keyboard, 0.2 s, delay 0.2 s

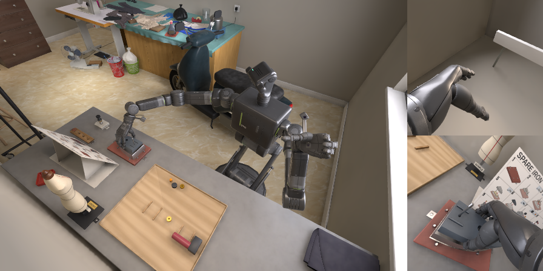R -446 989 832, 0 100 -1, -50 -1 -87, 79, tips 15 0 125, 21 96 127, 4 93 126, -12 93 122, -28 92 108. L 303 424 379, -81 -44 -39, -59 59 56, 96, tips 15 12 123, 21 -106 124, 4 -106 125, -13 -107 122, -28 -104 102. Base. Camera 1088, 2 74 67, 100 -3 0

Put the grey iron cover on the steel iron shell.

R> f4 x15
